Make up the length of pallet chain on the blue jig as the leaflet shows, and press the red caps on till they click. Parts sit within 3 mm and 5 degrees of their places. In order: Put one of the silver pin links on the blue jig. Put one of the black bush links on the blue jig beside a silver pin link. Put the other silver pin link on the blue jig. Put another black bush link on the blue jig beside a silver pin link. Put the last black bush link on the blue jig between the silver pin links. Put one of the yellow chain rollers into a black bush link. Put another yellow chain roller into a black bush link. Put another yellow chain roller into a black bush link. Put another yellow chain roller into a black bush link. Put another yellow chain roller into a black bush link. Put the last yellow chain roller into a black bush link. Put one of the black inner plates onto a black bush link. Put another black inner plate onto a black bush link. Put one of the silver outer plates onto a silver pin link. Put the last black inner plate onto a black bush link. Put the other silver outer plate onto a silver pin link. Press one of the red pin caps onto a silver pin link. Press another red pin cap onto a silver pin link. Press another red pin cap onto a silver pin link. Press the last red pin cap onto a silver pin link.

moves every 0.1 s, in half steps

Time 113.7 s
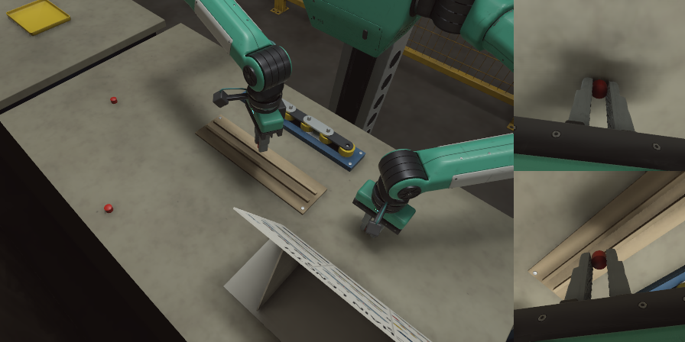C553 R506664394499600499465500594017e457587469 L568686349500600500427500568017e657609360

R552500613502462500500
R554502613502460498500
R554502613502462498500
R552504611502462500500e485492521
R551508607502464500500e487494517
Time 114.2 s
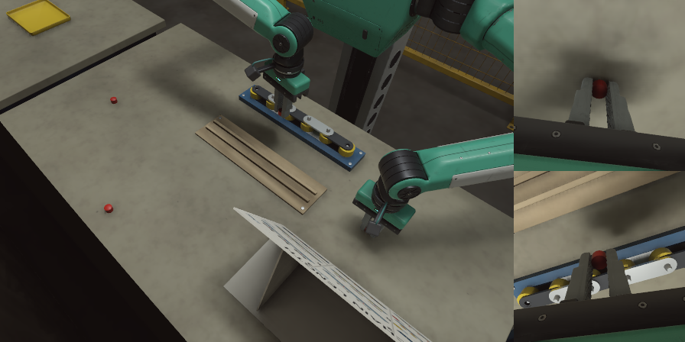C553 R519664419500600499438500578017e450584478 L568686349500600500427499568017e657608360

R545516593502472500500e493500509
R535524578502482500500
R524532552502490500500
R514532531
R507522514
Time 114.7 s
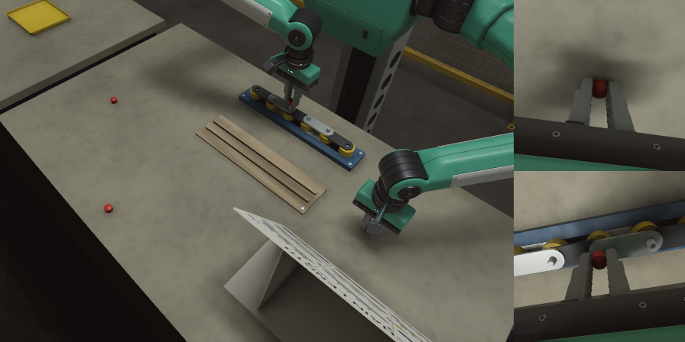C553 R527671437499600501427499568017e449586478 L568686349500600500427500568017e657608360

R502508506
hold
hold
R500502504
R500508504
R500510504
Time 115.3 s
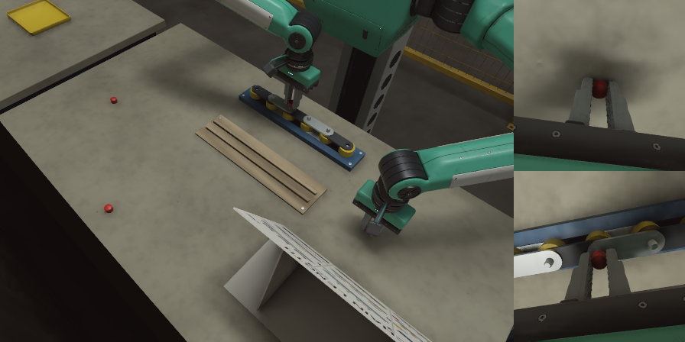C553 R527673437499600501427499568017e449587478 L568686349500600500427500568017e657608360

R500508502
hold
hold
hold
R498504502
R498508502
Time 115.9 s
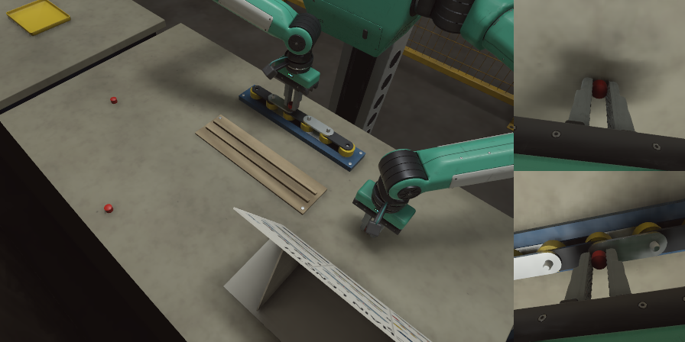C553 R527674437499600501427499568017e449588477 L568686349500600500427500568017e657608360

R500512502
R500510504
R500510504
hold
hold
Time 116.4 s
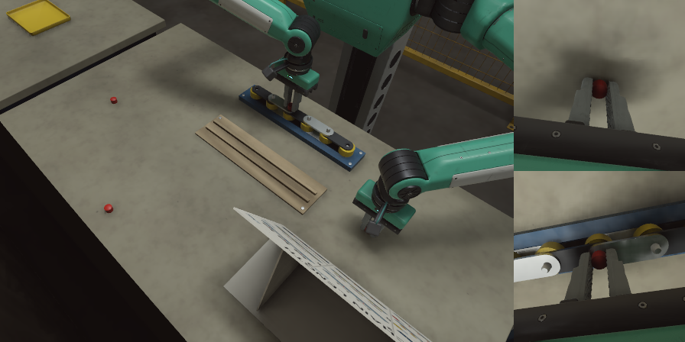C553 R527675437500600500427500568017e449589477 L568686349500600500427500568017e657608360

R500506502500500500514 L500478502
R500502502 L500454502
L500424502
R500496504 L499408508
L491410539
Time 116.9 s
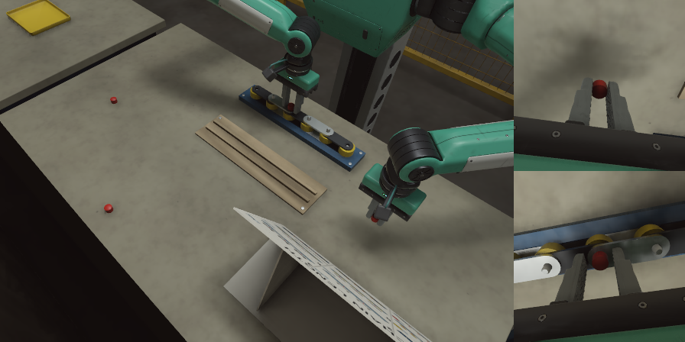C553 R527675437499600500427499568031e449589477 L567670350499600500427499568017e659605361

R500492504 L481430573
R498476504 L473458600500500498500
R492460505500500500505 L470480612
R462450507 L470494618
R431452513e459470571 L470498616e442492480
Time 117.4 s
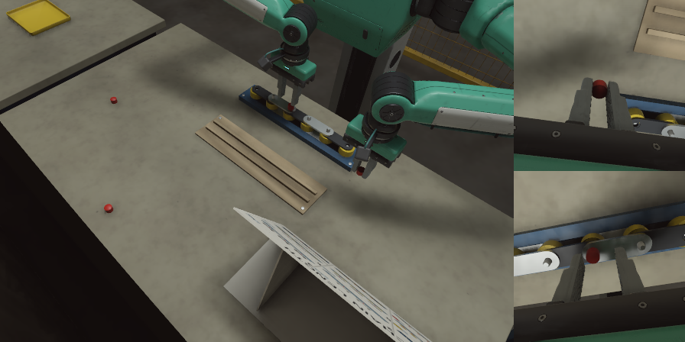C553 R524668437499600500427499568036e447585481 L561663373500600499427500568017e652603358

R401464517e448478594 L468498620e430490479
R389482520e449494600 L468498618e418494478
R381492520e451504606 L470502618502500500500e408500478
R383498520500500500500e459510601 L472506610
R383498518e467512597 L477514596
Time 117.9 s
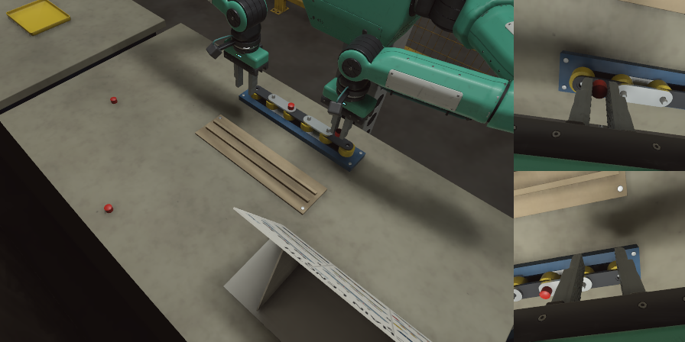C553 R492663442500600500427500568036e434583507 L552664405500600500427500568017e630601353

R383498518e474512590 L481520579
R381498520e480512586 L488528555
R383498518e485510577 L494530530
R383498518 L497520512
R383498518
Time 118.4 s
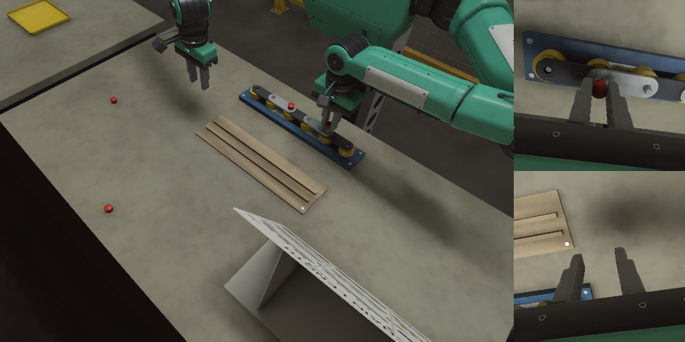C553 R464663446500600500427500568036e429586530 L550670415500600500427500568017e617605353

R385498518
R385498518 L502498502
R383498518e498510536
R385496516500500500500e500506524
R383496516e499508518
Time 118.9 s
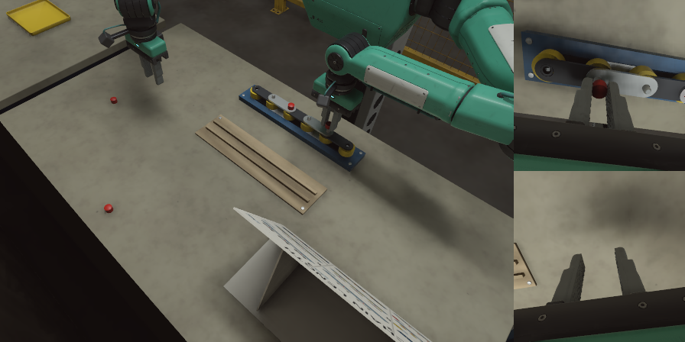C553 R429663450501600500427501568036e428589542 L549670415500600500427500568017e616605353

R383498516e499510508
R387502518e498510498
R391506516e499508492
R409514512
R428522509
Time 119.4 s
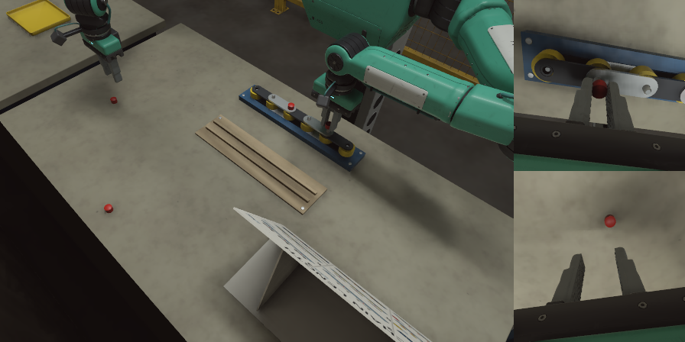C553 R403665454500600500427501568036e428592543 L549670415500600500427500568017e616605353

R454540505
R478556504
R494554500
R500544500
R502524500
